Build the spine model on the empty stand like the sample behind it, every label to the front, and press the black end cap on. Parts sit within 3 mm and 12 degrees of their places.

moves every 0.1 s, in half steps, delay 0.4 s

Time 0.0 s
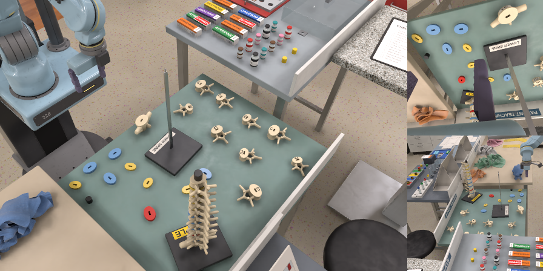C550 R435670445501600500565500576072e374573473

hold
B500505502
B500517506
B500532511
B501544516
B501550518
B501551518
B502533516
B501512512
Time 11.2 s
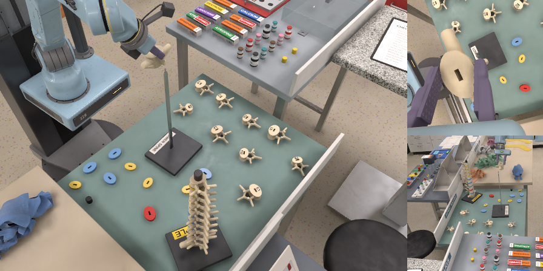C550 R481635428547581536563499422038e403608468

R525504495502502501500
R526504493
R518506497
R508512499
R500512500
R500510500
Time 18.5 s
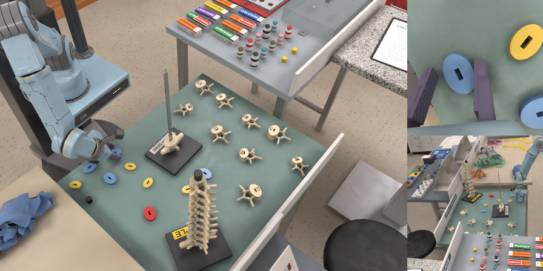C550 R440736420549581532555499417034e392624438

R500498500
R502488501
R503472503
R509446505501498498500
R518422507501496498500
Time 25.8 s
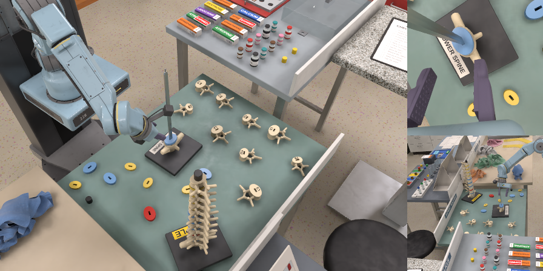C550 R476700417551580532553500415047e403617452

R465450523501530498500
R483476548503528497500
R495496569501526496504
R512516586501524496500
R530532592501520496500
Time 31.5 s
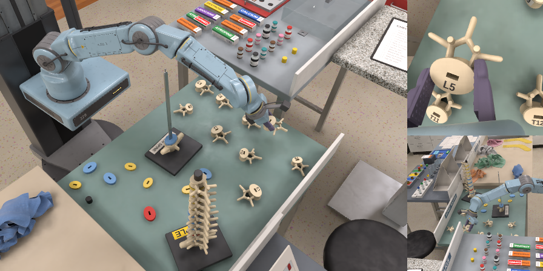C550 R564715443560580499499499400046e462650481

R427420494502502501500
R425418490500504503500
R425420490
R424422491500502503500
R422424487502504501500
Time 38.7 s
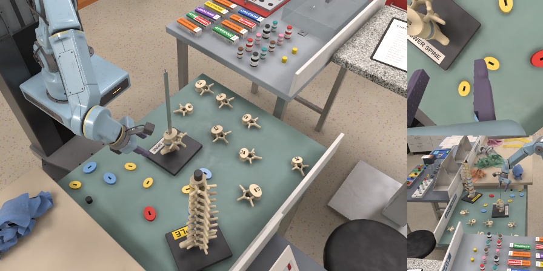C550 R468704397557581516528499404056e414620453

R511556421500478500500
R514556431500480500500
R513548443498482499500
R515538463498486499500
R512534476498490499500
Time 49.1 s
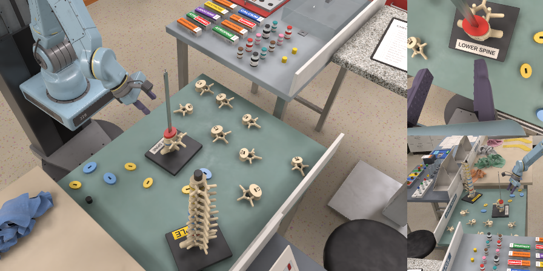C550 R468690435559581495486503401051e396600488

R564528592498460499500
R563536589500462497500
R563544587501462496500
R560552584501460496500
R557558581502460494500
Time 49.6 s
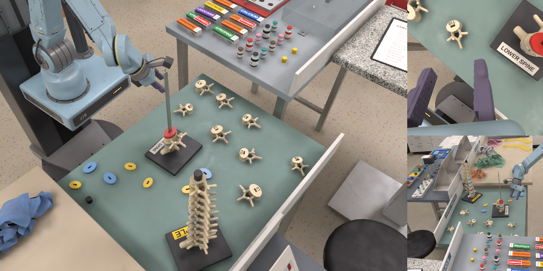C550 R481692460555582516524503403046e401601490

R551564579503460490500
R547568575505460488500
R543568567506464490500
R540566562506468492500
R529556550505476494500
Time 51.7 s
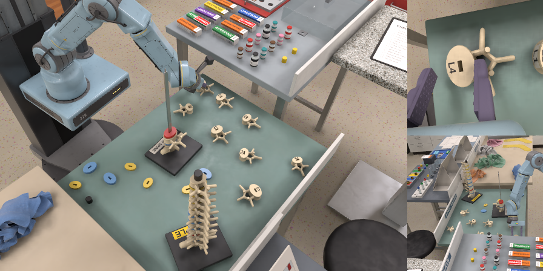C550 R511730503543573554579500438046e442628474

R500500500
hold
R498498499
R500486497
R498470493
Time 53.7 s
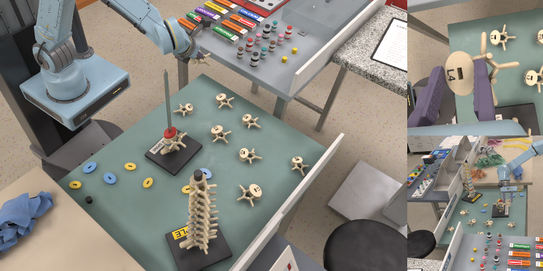C550 R504669476542573554579500439034e414607483

R472426422
R468440411
R467454405500498500500
R469470403
R470482408
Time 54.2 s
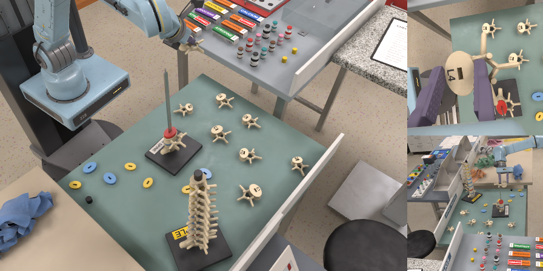C550 R497645458542573554579499439034e410607478

R475494424501498498500
R482504446
R490508468
R494510482
R498508493
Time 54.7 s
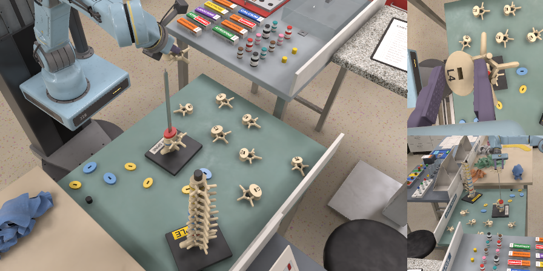C550 R489638433541573555580499440034e412613463

hold
hold
hold
R500502500
R502506501
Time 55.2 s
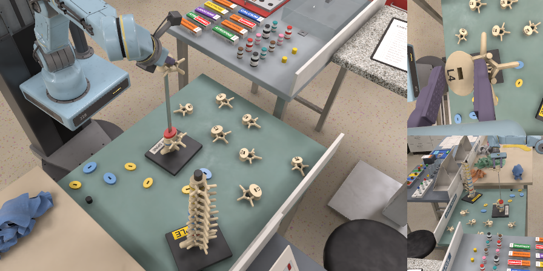C550 R487639428541573555580499440034e412615460

R502510501
R500512500
R500510500
R500506500
R500504500
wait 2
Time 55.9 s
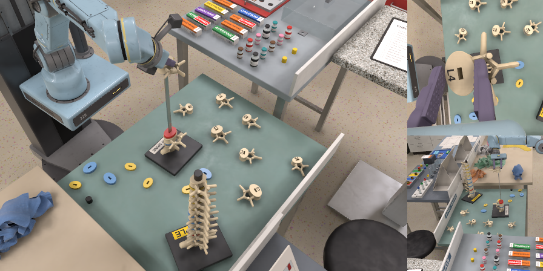C550 R487642428541573555580499440034e412615460

hold
R500512500
R500526500
R500544500
R500560500
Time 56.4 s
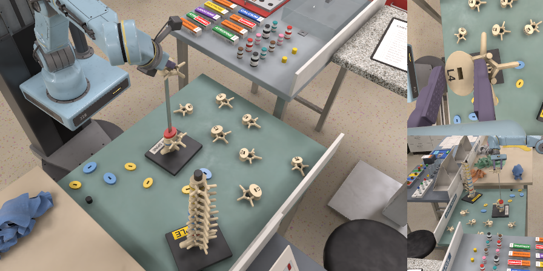C550 R487642428541573555580499440034e412615460

R500580500
R500598500
R500604500e504510485
R500606500
R500604500
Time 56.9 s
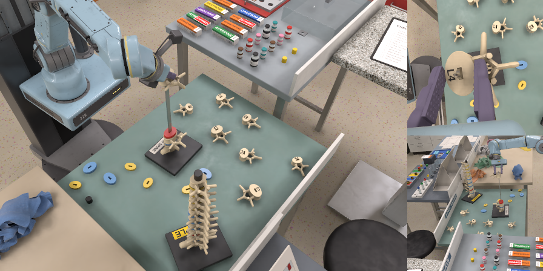C550 R487657428541573555580499440034e412615461

R500606500499502502500
R500602500
R500590500
R500574500
R500558500
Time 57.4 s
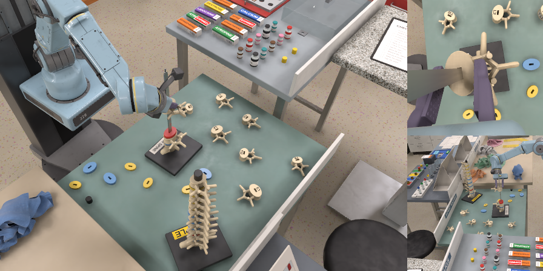C550 R488686428541573554580499440034e415619456

R500538500
R500522500500500500513
R500508500
R500502500
hold
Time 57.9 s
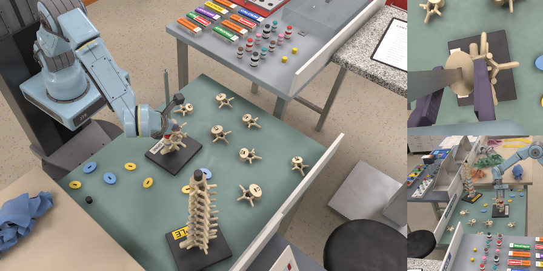C550 R488705428541573554580500440034e419625451

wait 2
R499494494
R497488487
R490476478
R484466469500502500500
R492466457499506502500
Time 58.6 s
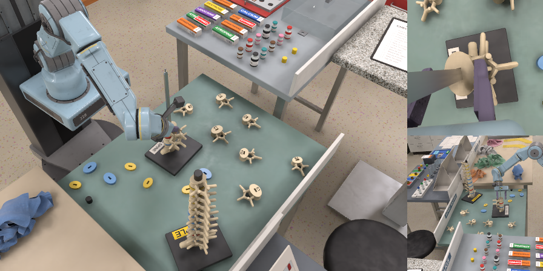C550 R488705428541573554580499440047e419625450

R509476448497512503506
R534492434495518503500
R550508427493522505510
R558530434493520505500
R558550446493518505500
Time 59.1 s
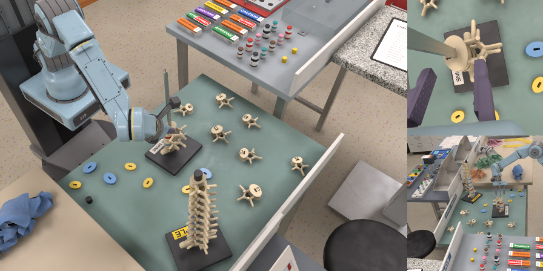C550 R486698418543574551577500436047e418625449

R556570461496514505500
R554584472496512505500
R551588480496510502500
R543580489496510502500
R532564496
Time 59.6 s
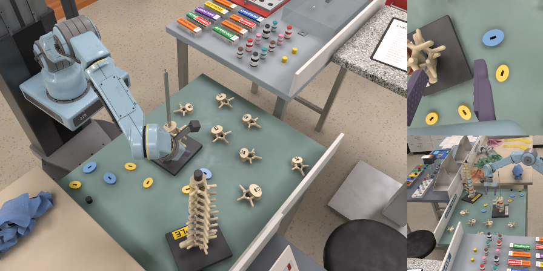C550 R501707402547579540565500424057e429640442

R527550502499504502500
R517532504
R509518505
R505508504
hold
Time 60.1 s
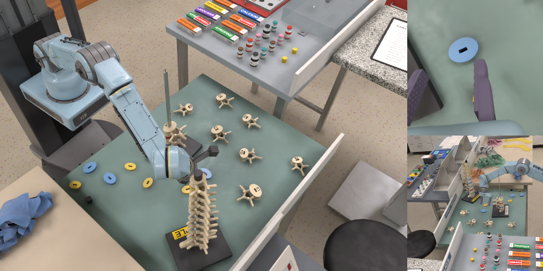C550 R511726399548581535560499420057e438655438

hold
R500500500500502500500
hold
hold
R503506503
R509514505
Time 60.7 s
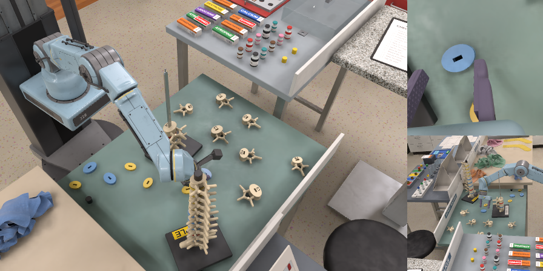C550 R513729400548581535559499419057e439656439

R514524509500502500500
R514526512
R511520509
R506512505500500500460
R503504503500500500460
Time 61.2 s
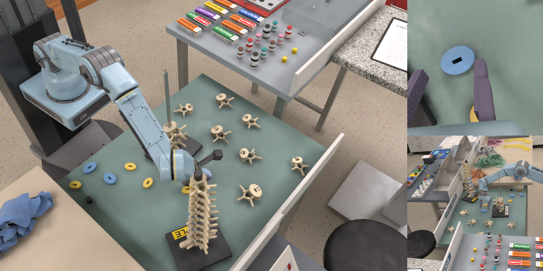C550 R514731400548581534558499419057e441657439

R502502501500500500460
R500500500500500500460
R500500500500500500490
R500500500500500500490
R501498498500500500490
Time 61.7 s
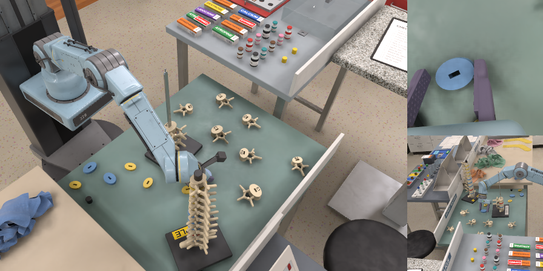C550 R516735402549581534558499418045e442659439

R501488498500502497500
R501472498499506494500
R504442493499512489500
R506420487497520485500
R505402478497528482500
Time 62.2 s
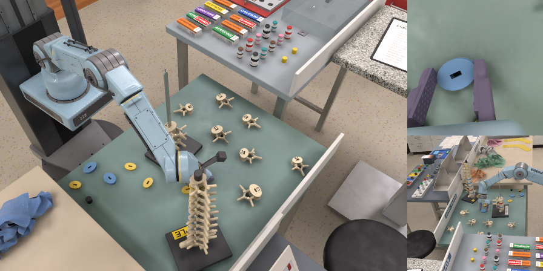C550 R516734402549581534558499418044e442658439

R506394474498534480500
R506390471497538479500
R506390471495540481500
R503390471495544481500
R500394472494546482500
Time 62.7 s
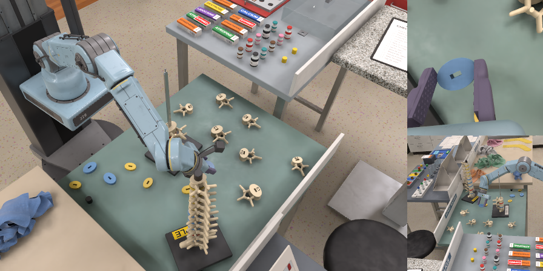C550 R518715398564573522541491409044e434643444

R496396473493548484500
R491400477494548485500
R484404482496550486500
R482414487497548487500
R480422493499548489500
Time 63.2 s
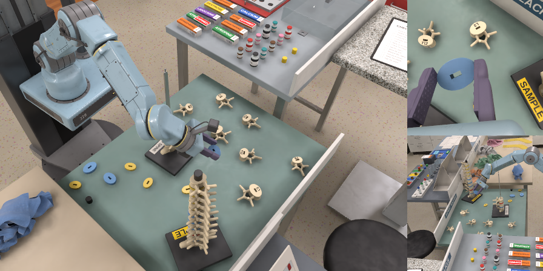C550 R518685391579561490500483401044e427626456

R474434499502544491500
R473444504504540493500
R471452510506538492500
R470458514508536494500
R466460519508534494500
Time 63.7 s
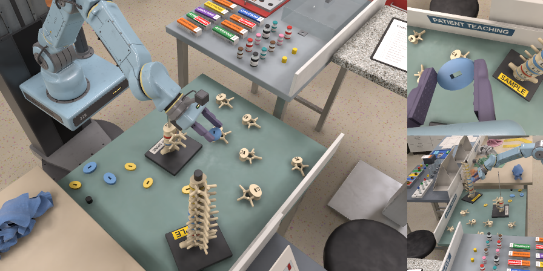C550 R513661387573551454455485412044e426616474

R461464528512534495500
R458468535518532497500
R455476551523522504500
R451484566527514512500
R446488577530504520500
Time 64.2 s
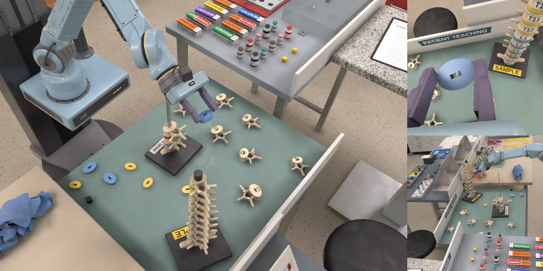C550 R504648391557550435427495432044e431614494

R449494580530494523500
R456498565525492520500
R468500551519492518500
R481502536513494513500
R488500521509496508500
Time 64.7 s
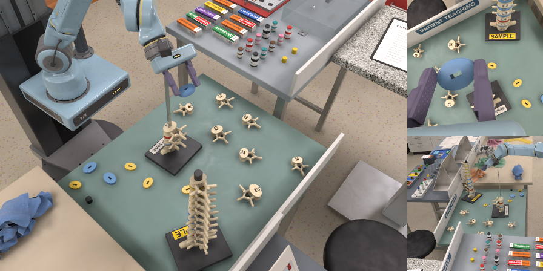C550 R491643407543569442419502442044e426610508

R494500510
hold
R502502501
hold
hold
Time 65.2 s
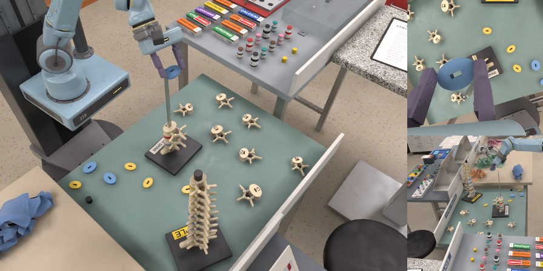C550 R484642418538580454422501438044e421607510

hold
R492500509e483492504
R486500520
R481500529
R480504530e478494529
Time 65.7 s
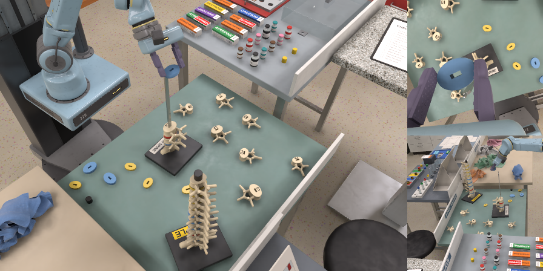C550 R484643418538580454422501438044e422607510

R484508523e493500528
R491510514e502502520
R498512506e504502511
R499512502500502500500e502502504
R500510500
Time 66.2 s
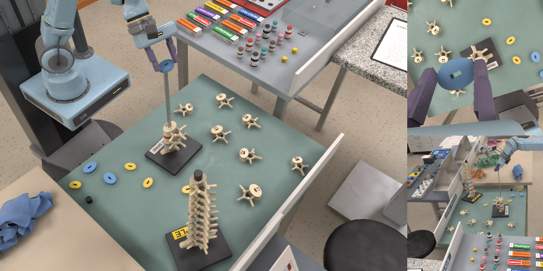C550 R480643424538580454422501438044e416605516

R500508500
hold
hold
hold
R500512500
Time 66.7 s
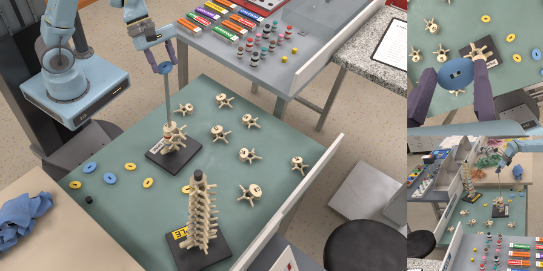C550 R480646425537580454421501439044e416606517

R500526500
R500540500
R500554500
R500574500
R500590500
R498598499
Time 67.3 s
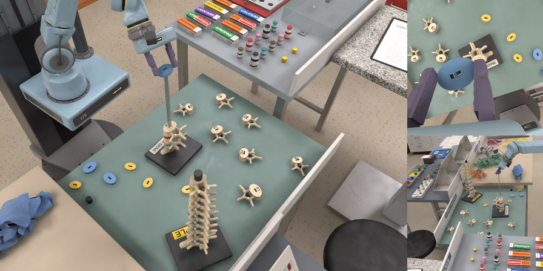C550 R480650425537580454421501439044e417606518

R498598499
R499600502
R499598502
R500592500
R500584500
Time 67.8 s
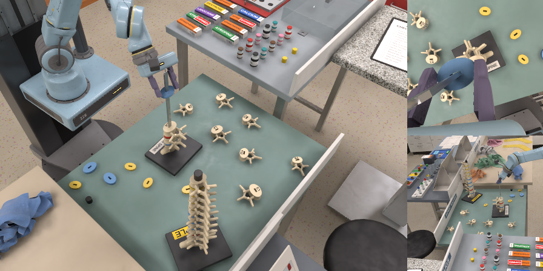C550 R480673425537580454421501439044e422608515

R499562502
R499544502
R500526500
R500514500500500500513
hold
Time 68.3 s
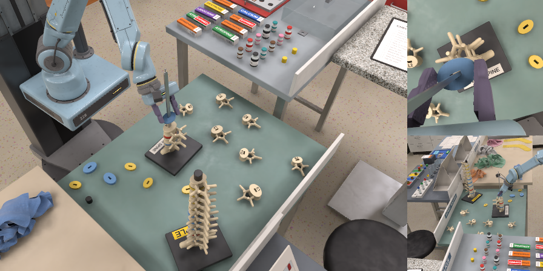C550 R480698425537580453421501439044e426610505

hold
R500500500
hold
hold
R496494502
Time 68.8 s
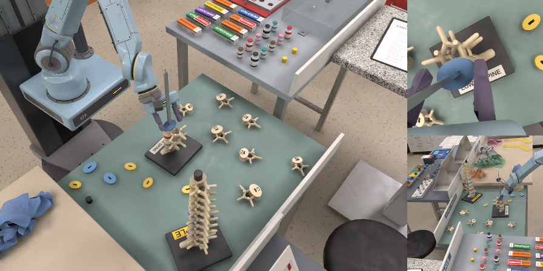C550 R480703425537580453421501439058e426610501

R491488505
R485478511
R484468516500498500500
R487460525504490495500
R487458531506482490500
R489458535507474485500
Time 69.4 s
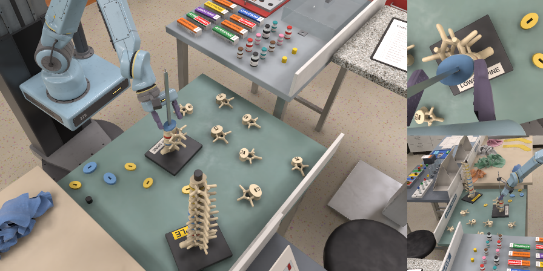C550 R478701426537580453421501439058e424609503

R494460539508470484500
R495462540508468484500
R499466538507468482500
R505468541507464482500
R507464545505460481500
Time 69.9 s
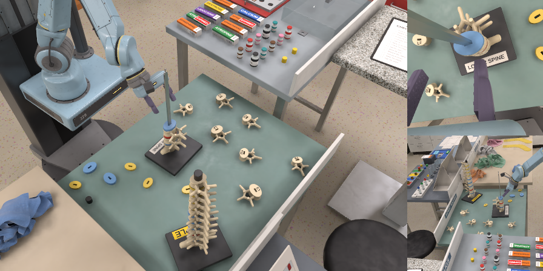C550 R475690435553578466434512425058e404601500

R513468550501456480500
R519474549495454481500
R527484551488454483500
R533490551482456485500
R538496548479460488500
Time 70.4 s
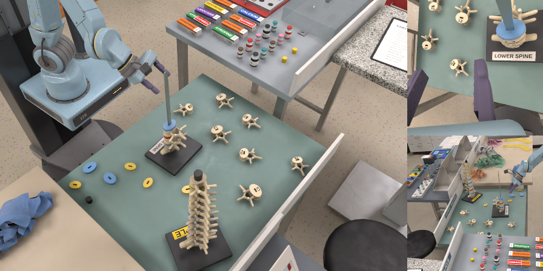C550 R476680447573568491468524408058e392598498

R538500542479466491500
R530502536481472492500
R521502525484480494500
R513500516490488497500
R509500511494492498500
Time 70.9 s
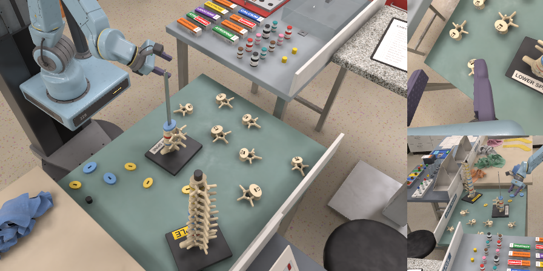C550 R485677460581558512508509401058e395599497

hold
hold
R500500500
hold
hold
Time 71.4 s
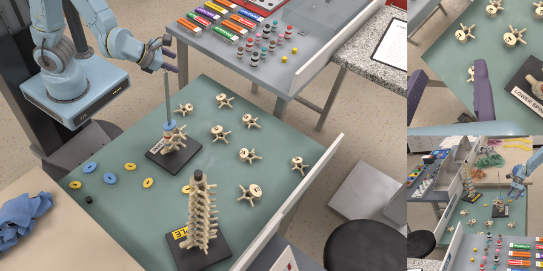C550 R489677464581557516519500402058e397599498

R502504494500506500500
R507510485500514500500
R510514472500526500500
R515516460500536500494
R523516454499542504500
R534518450499544507490
R552526450501540508500
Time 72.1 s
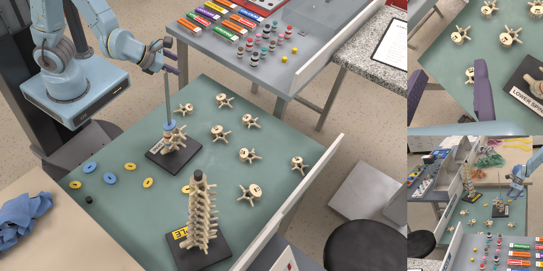C550 R490679461582556507508500400058e399600498

R569536448502538507500
R576546443502536507500
R572550438502534504500
R572552430502536501500
R570552425502536501497
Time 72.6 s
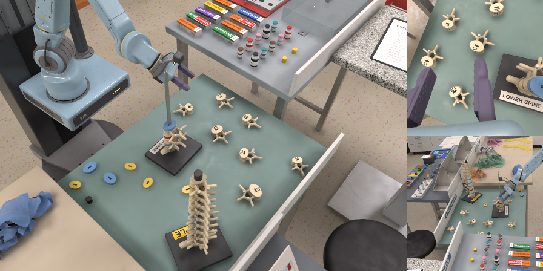C550 R502686447576561477471501404047e413604498

R565550422500536500500
R561552418500536500500
R559554419499534502500
R555552415497534500500
R555552418498534499500
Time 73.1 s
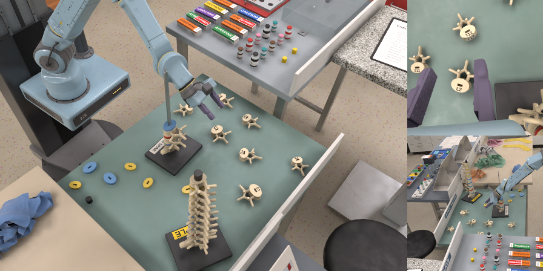C550 R521700428563564456441502419044e440620495

R554556417498532499500
R547554422498528499500
R542550431498522499500
R533544442500516500500e522576440
R524534455500512500500e509560445
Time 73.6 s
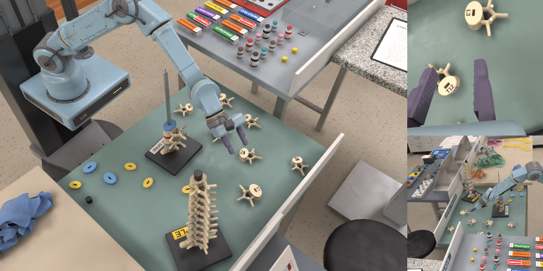C550 R536715406545564438418501442044e457642482

R514520470498508499500e505542465
R508512484
R504504493
hold
hold
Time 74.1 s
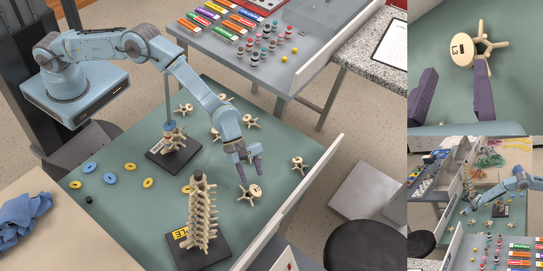C550 R543725393535564432411501455044e463660468

R504506493
R507512485
R512518479
R514518477
R510516482
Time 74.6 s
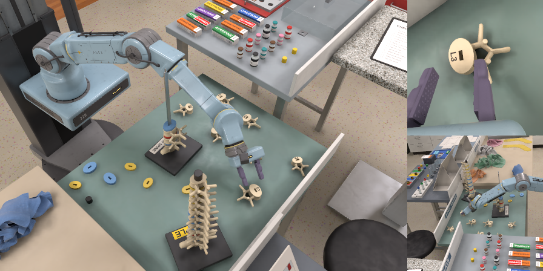C550 R544726391535564432411501455044e463663467

R505510488500500500460e497518482
R504504495500500500460e496510486
R500502497500500500460
R502500501500500500463
hold
